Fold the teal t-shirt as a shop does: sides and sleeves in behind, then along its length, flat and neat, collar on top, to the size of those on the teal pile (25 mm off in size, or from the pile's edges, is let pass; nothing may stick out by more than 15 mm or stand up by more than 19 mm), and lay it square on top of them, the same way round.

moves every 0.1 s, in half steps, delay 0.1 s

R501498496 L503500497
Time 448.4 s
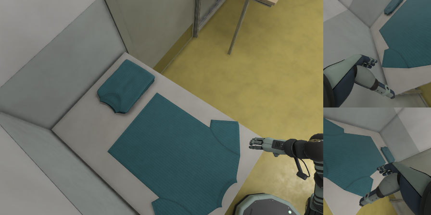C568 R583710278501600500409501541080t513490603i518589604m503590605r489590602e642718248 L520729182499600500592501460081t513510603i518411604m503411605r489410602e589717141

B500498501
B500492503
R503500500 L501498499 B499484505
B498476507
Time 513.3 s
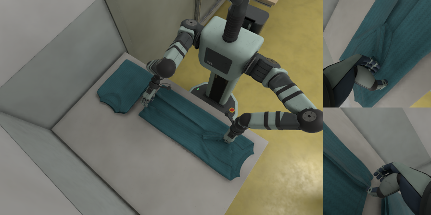C568 R448774365478594473441466427035t512515604i518563605m503563605r489563603e483683371 L567778312527590533557457570035t512485604i518437605m504437605r490436602e616678300

Re446468548
Re446472551
R501494501501498499500t500499500i500501500m500501500r500501500e464466543 L501498504
R504482499508498494500e513438524 L507498513503500497500
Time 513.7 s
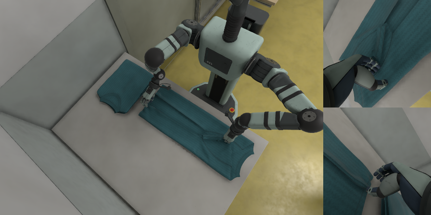C568 R448774365478594473441466427035t512515604i518563605m503563605r489563603e471676381 L567778312527590533557457570035t512485604i518437605m504437605r490436602e616678300

R504472499513498490500t500498500i500502500m500502500r500502500e550426503 L513500518507500496500
R503466500513500490500m500501500e558436497 L517498519507500496500
R500466503515502490500t500498500i500502500m500502500r500502500e558446500 L517498519504500496500
R497468503515500490500m500501500e554452502 L515498520504500496500
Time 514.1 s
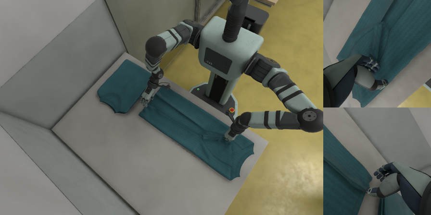C568 R449769365484597480440475424038t512514604i518565605m503565605r489565603e477663384 L569778315529588536556453568035t512485604i518437605m504437605r490436602e617677300

R496468501514500488500m500502500 L510492515504500496500t500502500i500498500m500498500r500498500
R497470500514500488500t500499500i500501500m500501500r500501500 L506482506
R497468500514500488500t500498500i500502500m500501500r500502500e533464518 L497470492t501503500i500497500m500498500r500497500
R499468501515500490500m500501500e525466524 L484456476t501503500i500497500m500497500r500497500
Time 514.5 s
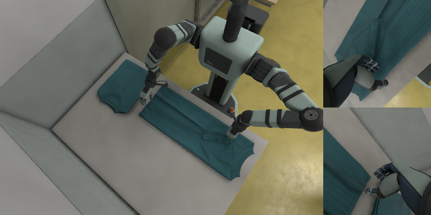C568 R449762365493599491438489423041t512513604i518566605m503566605r489566602e488653385 L571776318531587539555450567038t512486604i518436605m504435605r490435602e618676301

R499468501515500490500m500502500e520468525 L468444464499500501500
R497470500513500490500e520474519 L458436451494500503500t500504500i500496500m500496500r500496500
R499470499513500490500t500498500i500502500m500502500r500502500e521482512 L452432443492500506500t500502500i500498500m500498500r500498500
R499470499514498488500e521484509 L451432442489500509500t500503500i500497500m500497500r500497500
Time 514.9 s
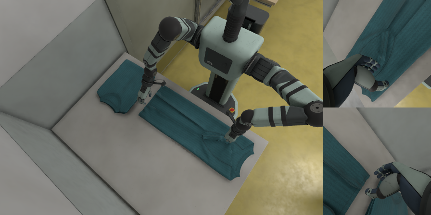C568 R449755365501600502437502422044t512511604i518567605m503568605r489568602e493646391 L565765310530588537556452568044t513489604i518432605m504432605r490432602e618670304

R500468500514498488500 L452432443489500509500
R499468501514500488500m500501500 L455436446489500509500
R499470501514500488500t501498500i500502500m500502500r500502500 L461444454490500507500
R499472501513500490500 L465456461492500506500
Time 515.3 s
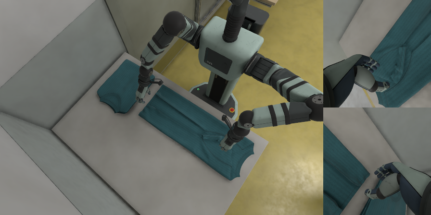C568 R449748365510599513438516423047t512510604i518569605m503569605r489570602e497642393 L555750297524592530558461571049t513491604i518430605m504429605r489429602e616663307

R497474500511500491500 L474468472
R499486501 L487484488499500501500
hold
R503498503500500500500
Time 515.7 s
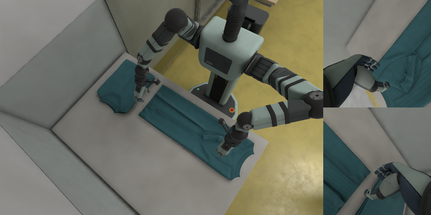C568 R448744365516597520439526425050t513508604i518571605m503571605r489571602e499641395 L549743290522594527559465573049t513492604i518430605m504429605r489429602e613660308

hold
R500500503
hold
hold
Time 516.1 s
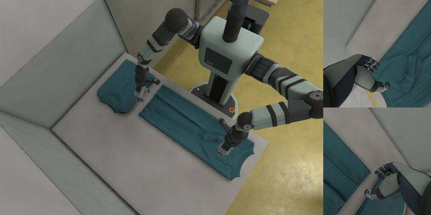C568 R449743365516597520439526425050t513508604i518571605m503571605r489571602e499641395 L549743290522594527559465573049t513492604i518430605m504429605r489429602e613660308

R499500501
hold
hold
R499500501500496500500 L499504501499508501500t500501500
R499500499499494501500 L497510500497514503500i500499500m500499500r500499500
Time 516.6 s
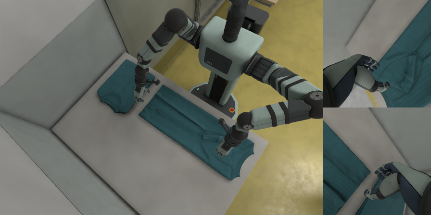C568 R448744365516597520440526425050t513508604i518571605m503571605r489571602e499641395 L549743290522594527560466572049t513492604i518430605m504429605r489429602e613660308

R497500497499494501500 L497514500497516503500
R497500497499492501500 L499514501497518503500t500501500
R497498497497492500500 L497514503497520503500
R497498497497492500500t500499500 L494516503496520504500t500501500i500499500r500499500
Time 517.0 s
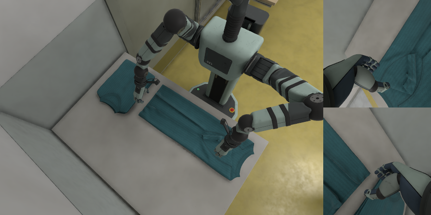C568 R448744364514597520444525421050t513508604i518571605m503571605r489571602e498641394 L548747289523595522570468564051t513492604i518429605m504429605r489428602e614662307

R496500499499492501500 L494518503496522504500
R496500499499490501500 L496518501496522504500t500501500m500499500
R497498497496490501500 L496520501497522506500
R497498497496490501500i500501500m500501500 L496520501497524506500t500501500i500499500r500499500
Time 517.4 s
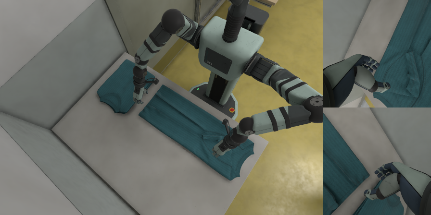C568 R447744363512597520449523417051t513507604i518571605m503571605r489571602e496642395 L547751289523596515581473553052t513493604i518428605m504428605r489428602e615665306

R496500496499488501500 L496522501496526507500e511526488
R496500496499488501500r501501500 L496524504496528507500m500499500e514530488
R496500496496488501500 L496526504497528509500e508526491
R496500496496486501500t500499500 L494526503497528509500e507522493
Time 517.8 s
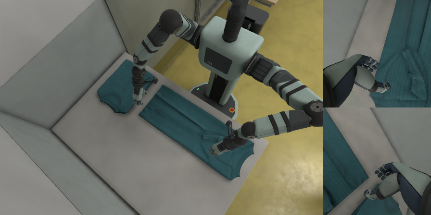C568 R446744361509598519456521412052t513507604i518572605m503572605r489572602e494642395 L546757289521598508591478536054t513494604i518427605m504427605r489427602e618670304

R496498496497484500500 L496526504497528509500
R494498494497484500500 L496526504497528509500
R494500494496484501500 L497528503499526510500
R493500496496484501500i500501500m500501500r500501500 L499528504499526510500
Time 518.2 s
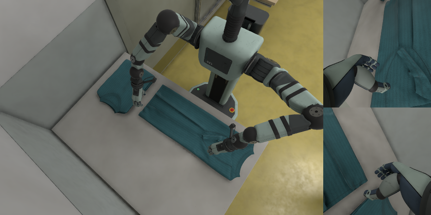C568 R444744359507598517467519407052t513507604i518572605m503572605r490572602e491643396 L545763289515599502598484516054t513494604i518427605m504427605r489427602e620675302

R496500496496482501500 L497526506499528510500
R496500496496482501500 L497526506500528511500
R494500494496480501500 L499528507502528513500
R496500496496480501500 L499526504500526511500
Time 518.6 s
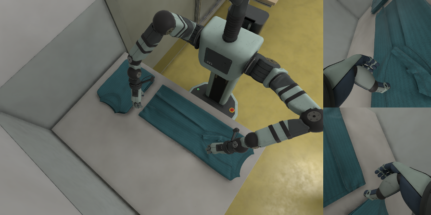C568 R443744358503599515480515403053t513507604i518572605m503572605r490573602e487644397 L544769289508600500600492495054t513494604i518427605m504427605r489427602e621680301

R496500496494480500500 L499522504502522510500
R494500497496478499500t500499500 L497522506502518507500
R496500499497478500500 L496520507500514506500
R496500499496478501500 L496518507501512504500
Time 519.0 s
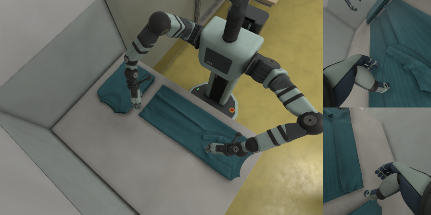C568 R442744356501599513496513401053t513506604i518572605m503572605r490573602e482646398 L543775290501600500598499479054t513494604i518427605m504427605r489427602e620684300

R499500499494478500500 L499518510500510503500
R499500499496478499500 L500516517500506500500
R497500500496478499500 L502514524500504500500
R499502501496478499500 L503512528500504500500
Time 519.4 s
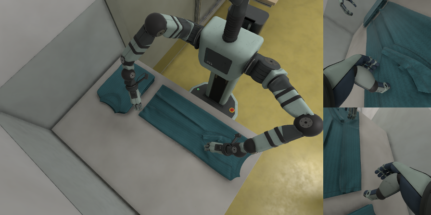C568 R441745355499600510513510401054t513506604i518572605m503572605r490573602e478648399 L543779292500600500596500472054t513494604i518427605m504427605r489427602e618686298

R501502501497478500500 L506508531500504500500
R501502501497478500500 L506502534500504500500
R501502501496478499500 L505498535
R501504501496480499500 L505498535500502500500
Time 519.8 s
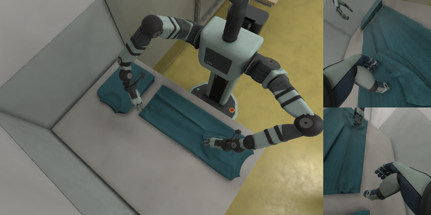C568 R441745355498600507530507405054t513506604i518572605m503572605r490573602e474650400 L544781299500600500595500469054t513494604i518427605m504427605r489427602e619687298

R501506501497480500500 L506498537500504500500e510506501
R501506501499480499500 L508498535500504500500
R503504500499480499500 L508498535500504500500
R503506500496482499500 L505498535500504500500
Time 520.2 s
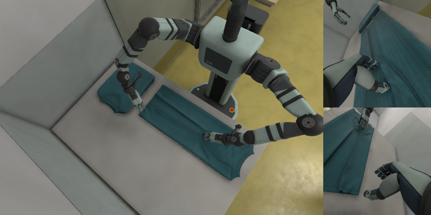C568 R441747355498600505544505411054t513506604i518572605m503572605r490573602e470653400 L545780307500600500594500467054t513494604i518427605m504427605r489427602e621687299

R501506501496482499500 L505498535
R501506501499482499500 L505498535500504500500
R503506500499484499500 L505498535
R503506500499486499500 L508498535500504500500
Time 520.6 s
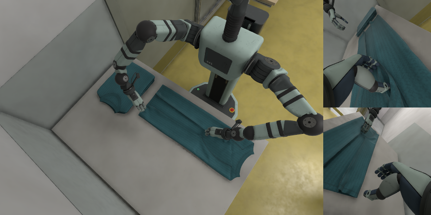C568 R441748354498600503557503418054t513506604i518572605m503572605r490573602e467657400 L546780314500600500593500464054t513494604i518427605m504427605r489427602e622687299

R501506501499486499500 L508500535500504500500
R503504500497486500500 L506500534
R503506500497488500500 L505498535500504500500
R501506501500488500500 L506496537500504500500
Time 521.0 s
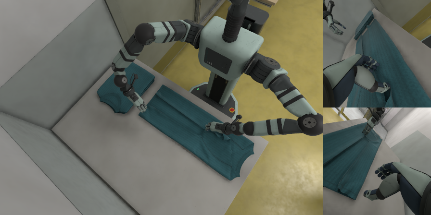C568 R442750354499600501565501424054t513506604i518572605m503572605r490573602e464660400 L547780321500600500593500462054t513494604i518427605m504427605r489427602e622688299

R501504501500488500500 L502488538500506500500
R504504501499490499500 L495476540500508500500
R503504503499490499500 L485462538500512500500
R501504501500490500500 L475450537500514500500
